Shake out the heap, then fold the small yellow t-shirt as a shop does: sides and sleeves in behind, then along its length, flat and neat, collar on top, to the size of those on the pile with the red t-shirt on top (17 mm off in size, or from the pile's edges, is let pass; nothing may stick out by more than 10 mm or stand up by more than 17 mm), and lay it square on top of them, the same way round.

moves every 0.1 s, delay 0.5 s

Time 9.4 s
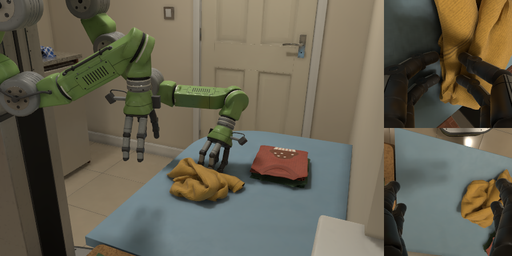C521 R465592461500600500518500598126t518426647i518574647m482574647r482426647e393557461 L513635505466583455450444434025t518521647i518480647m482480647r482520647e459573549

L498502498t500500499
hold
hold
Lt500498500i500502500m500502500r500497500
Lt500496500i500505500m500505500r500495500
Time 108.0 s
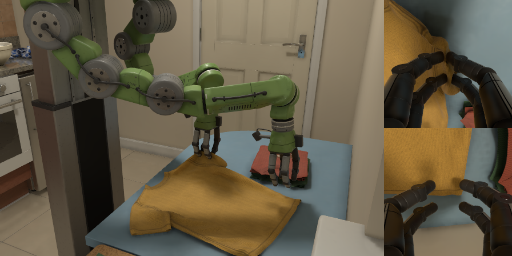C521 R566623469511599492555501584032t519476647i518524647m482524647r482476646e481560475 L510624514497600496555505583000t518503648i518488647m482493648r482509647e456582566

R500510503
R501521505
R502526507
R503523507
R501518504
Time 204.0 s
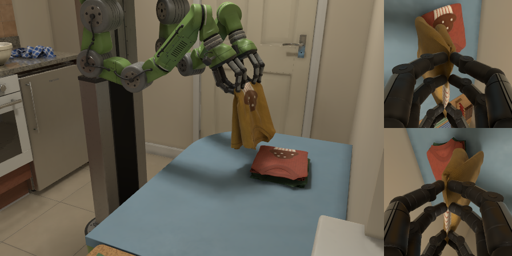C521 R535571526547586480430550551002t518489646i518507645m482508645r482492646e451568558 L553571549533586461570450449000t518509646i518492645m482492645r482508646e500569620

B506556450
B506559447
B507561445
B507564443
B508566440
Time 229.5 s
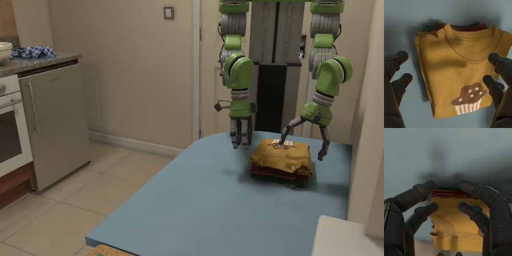C521 R540617518507599485534512593030t519477647i518523647m482523647r482477647e541576602 L585613502471596499411473537109t519563647i518437647m482437647r482563647e624564577

R500510500 L499513501
L500507501
hold
hold
hold
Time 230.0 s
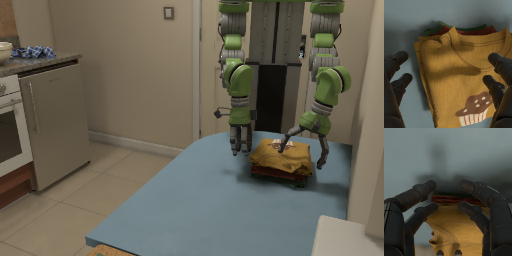C521 R540623517507599485534512593030t519477647i518523647m482523647r482477647e541579602 L585621501471596499411473537109t519563647i518437647m482437647r482563647e624566576

R502499500 L498498502
R503500500 L496497502
R503500500 L496497502
R503500500 L496497503
R504499500 L496498503
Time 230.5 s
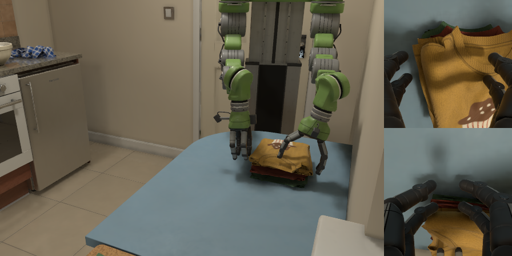C521 R540626517507599485534512593030t519477647i518523647m482523647r482477647e541580602 L585624501471596498411473537109t519563647i518437647m482437647r482563647e624568576

R504499500 L496498503
R503499500 L496498503
R502499500 L495498503
R502499500 L495498503
R502499500 L495497503
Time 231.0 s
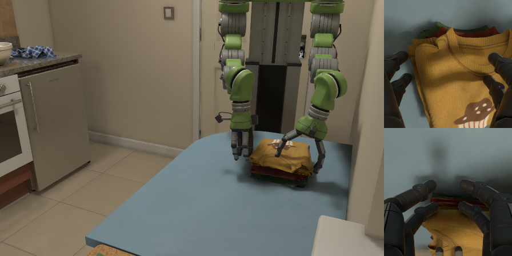C521 R542626516507599485534512593030t519477647i518523647m482523647r482477647e542580602 L583624501471596498411473537109t519563647i518437647m482437647r482563647e623568577

R503499500 L496497504
L496498503
R501499501
hold
L501499502
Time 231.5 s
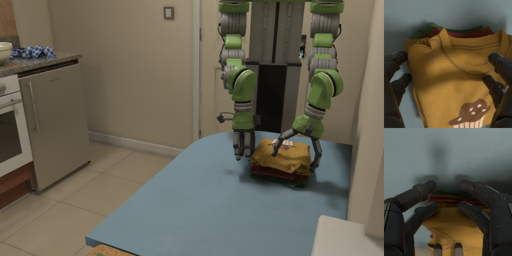C521 R543626516507599485534512593030t519477647i518523647m482523647r482477647e543579601 L580623502471596498411474537110t519563647i518437647m482437647r482563647e622567577

hold
hold
L500499501
hold
L499499501
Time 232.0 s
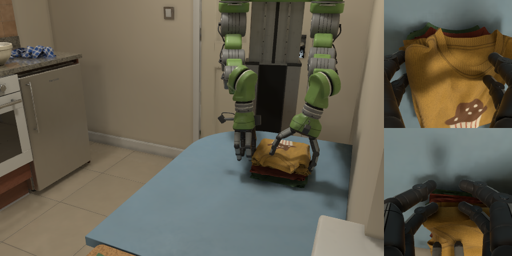C521 R544626516507599485534512593030t519477647i518523647m482523647r482477647e543579601 L579623502471596498411474537110t519563647i518437647m482437647r482563647e621567577

L498499501
L497498501
L499499501
R497499503 L504500500
R494498504 L509501498
R493498504 L511501498
R495496503 L509497498
R498489502 L505488500
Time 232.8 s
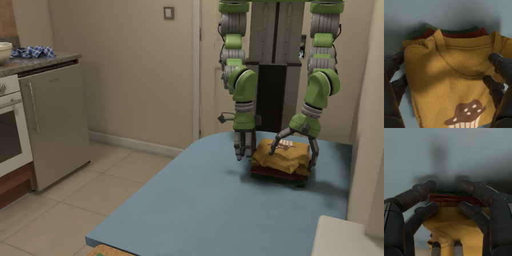C521 R544626516507599485534512593030t519477647i518523647m482523647r482477647e543579601 L578622502471596498411474537110t519563647i518437647m482437647r482563647e620567577

R501482501 L503479501
R502479501 L502475502
R503483501t500502499i500498499m500498499r500501499 L501479502t500496500i500504500m500504500r500497500
R504490499t500506498i500493498m500493498r500507498 L500488501t500490500i500509500m500510500r500491500
R505496498t500501500i500499500m500499500r500501500 L500496501500500499500t500489500i500511500m500511500r500489500
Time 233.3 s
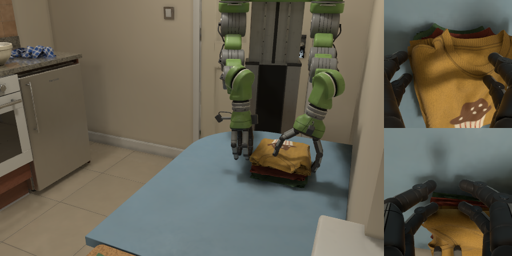C521 R541625517507599485534512593030t519477647i518523647m482523647r482477647e542579602 L582622501471596498411473537110t519563647i518437647m482437647r482563647e622566576

R505498498t500504499i500494499m500494499r500506499 L500500501500500498500t500491500i500511500m500511500r500489500
R505499499501500500500t500499501i500501501m500501501r500499501 Lt500495500i500511500m500511500r500489500
R506499500 L500500502499500499500t500496500i500511500m500512500r500489500
R506498499 L500500502499500499500t500496500i500504500m500505500r500491500
R506498499 L499500502500500498500t500494500i500504500m500505500r500496500
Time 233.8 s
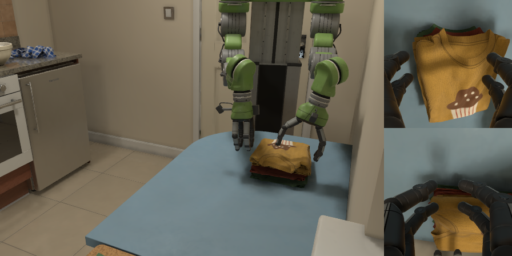C521 R542617516507599485534512593026t519479646i518521646m482521646r482479646e542576600 L582613501471596498411473537102t519559647i518441647m482441647r482560647e622563576

R506498499501500499500 Lt500492500i500503500r500497500
R506499499 L500500502499499499500t500500499i500507499m500507499r500494499
R506499498 L500500502499499499500t500502500i500501500m500501500r500499500
R506499499 L500500502500500498500t500498500i500501500
R505498499 Lt500494500i500505500m500504500r500496500
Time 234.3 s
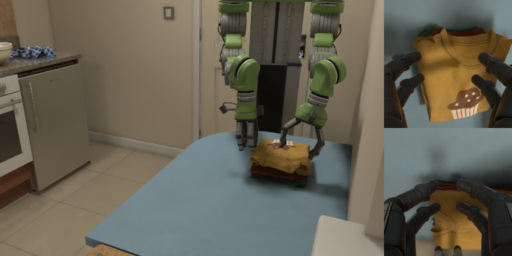C521 R545617515507599486534511593023t519480647i518519647m482519647r482480646e543575599 L582614501473596498410476537076t519548647i518456647m482457647r482543647e622563576

R505498499 L500500502500500499500t500499500i500499500m500499500r500501500
R506498499501500500500 L500500502499500499500t500499500i500499500
R506498499 L500500502499500498500
R505499499 L500500501t500495500i500506500m500505500r500494500
R504500500 L500501501500500499500t500490500i500512500m500512500r500488500
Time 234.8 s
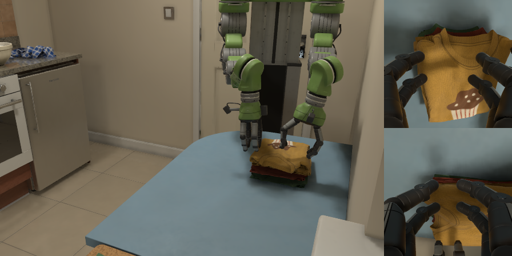C521 R548617514508599487535509593024t519480647i518520647m482520647r482480646e544573597 L582614501476597497409479536069t519545647i518460647m482460647r482540647e621563576

R503499500 L501501501500500499500t500488500i500512500m500512500r500488500
R503499500 L502501500500499498500t500488500i500512500m500512500r500488500
R503500500 L502501500499499498500t500489500i500505500m500505500r500494500
R502500500501500499500 L502501501499500498500t500494500i500505500m500505500r500494500
R502500500 L502501501t500498499i500503499r500497499
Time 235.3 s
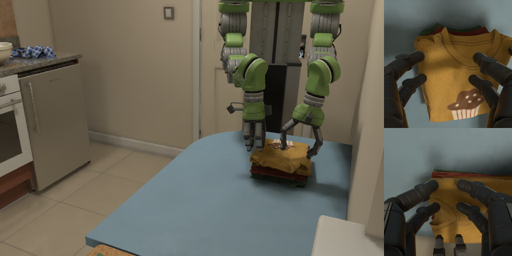C521 R551616513508599488535508593024t519480647i518520647m482520647r482480646e546572596 L582614501478598497409481536064t519540647i518461647m482460647r482539647e620563577

R502500500 L502500500500500498500t500495499i500510498m500509498r500491498
R503500500 L502501500t500499500i500502500m500503500r500499500
R503499500 L502501501500500498500t500496499i500504499m500505499r500495499
R503499501 L502501501499500498500t500501501i500498501m500498501r500503501
R503500501 L502501501i500498501
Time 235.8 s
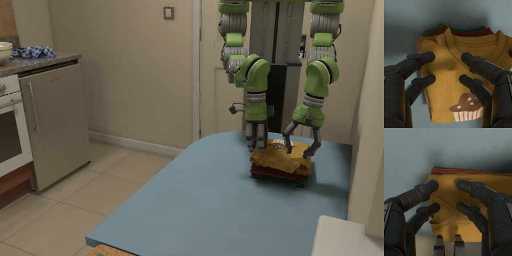C521 R552617512509599489535507594024t519480647i518520647m482520647r482480646e546571595 L582616501482598496408484536032t519523647i518475647m482475647r482524647e619562576

R502500500 L502501500499500499500t500502501
R502500500501500500500 L502501500500500498500r500501500
R502502500 L501503500
R502507500 L500507501
R502511501 L500511502
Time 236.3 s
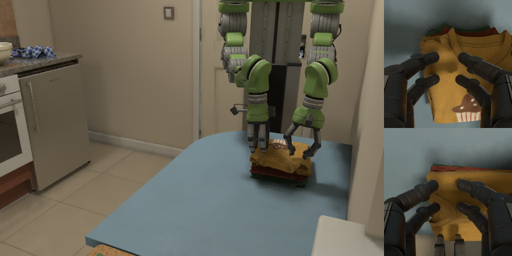C521 R554617511509599489535507594024t519480647i518520647m482520647r482480646e547571594 L583617500485599496408487536025t519521646i518480646m482480646r482520646e619562576

R503513501 L499513503
R502513501 L499513502
R502512501 L499513502
R501511501 L499510502
R501506501 L500506502
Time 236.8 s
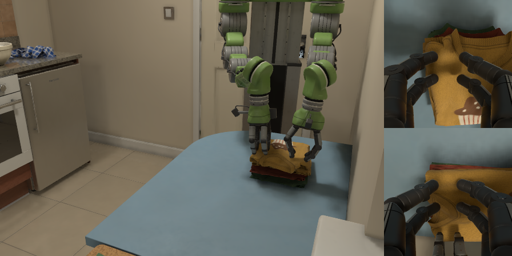C521 R555619511509599490535506594024t519480647i518520647m482520647r482480646e547571593 L584619500487599496407489536028t519522647i518478647m482478647r482522646e618562576

hold
Rt499500500 L500503502500499500500
hold
L500503502500500500500
Rm500501500
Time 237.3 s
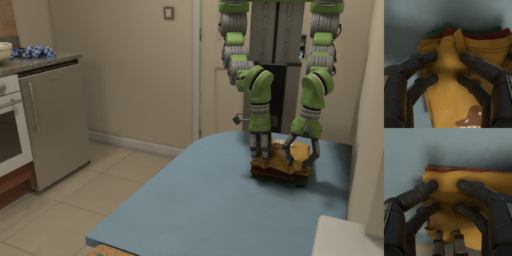C521 R556625511509599490535506594024t519480647i518520646m482520646r482480646e548573594 L583625500487599496407489536028t519522647i518478647m482478646r482522646e618565576

Rt500499500
Ri500502501 Li500499499
R500498501m500502501 L500498501
R500490501 L501490501m500499501
R500483501t501500500 L501484501
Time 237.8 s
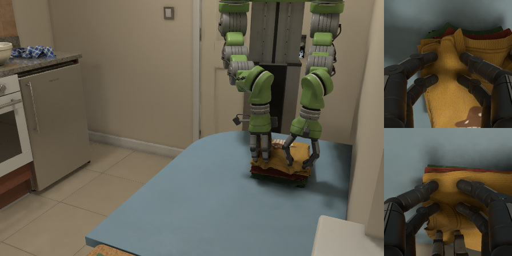C521 R556625511509599490535507594023t518480647i518519646m482519646r482480646e548573594 L583625500487599495407490536028t519522647i518478647m482478646r482522646e618565576

R500479501 L501480502i500500501
R503482508i500499500m500499500 L504482509500500500500
R508489521 L508488521501500500500m500501500
R511494530501500500500i500499499 L511494529502500499500
R512495532 L512495532503500499500
R509496524501500499500 L510497525
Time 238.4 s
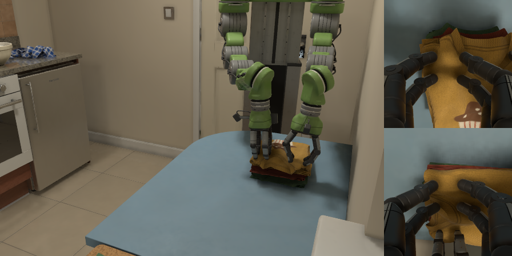C521 R556621510509599490535506594025t518480647i518521647m482521647r482480646e548572593 L583621500487599495407489536029t519522647i518477646m482477647r482522646e618564576

R504499512 L505499513
R501500503
R500500500501500500500
hold
hold
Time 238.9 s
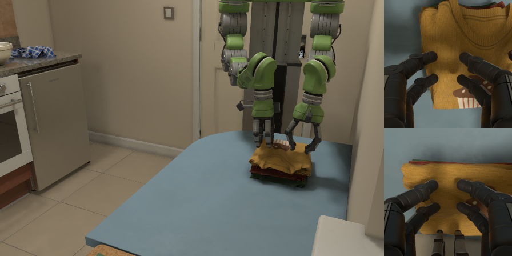C521 R561616523509599490535506594024t519480647i518520646m482520647r482480646e550577603 L588616513487599497407489535029t519522647i518478647m482478647r482522646e622568586

R500499502
R500499502
hold
hold
hold
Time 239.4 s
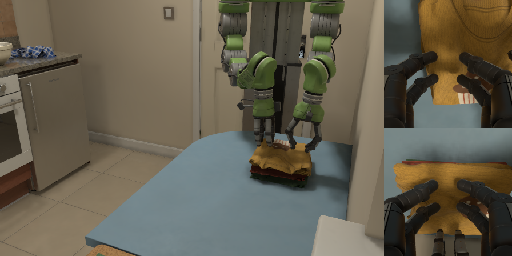C521 R561616523510599491535505594024t519480647i518520646m482520647r482480646e550577603 L588616513488599498407489535029t519522647i518478647m482478647r482522646e622568586

hold
R500505503 L501505502
R501512504 L501512503
R501516503 L501516503
R500515501 L500515502
R500515501 L500515501
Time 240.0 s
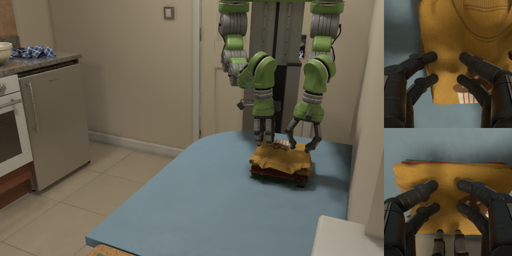C521 R561616523510599491535505594024t519480647i518520646m482520647r482480646e550577603 L588616513488599498407489535029t519522647i518478647m482478647r482522646e622568586

R500514501 L500514501
R500509502 L501509501
R500500501 L501502501m500499500
R500489501t499500500i500501501 L500490501
R501479503 L501480503m500498500
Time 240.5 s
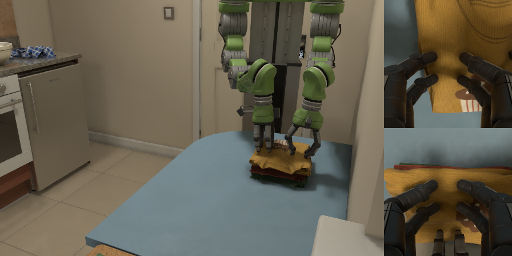C521 R561623524510599491535505594024t519480647i518520646m482520647r482480646e550580604 L588623514488599498407489535029t519522647i518478647m482478647r482522646e622572587

R505482513 L505482514
R510491525 L509492527m500499500
R513497532 L511497533
R513499531 L511499531
R508507519 L507507520
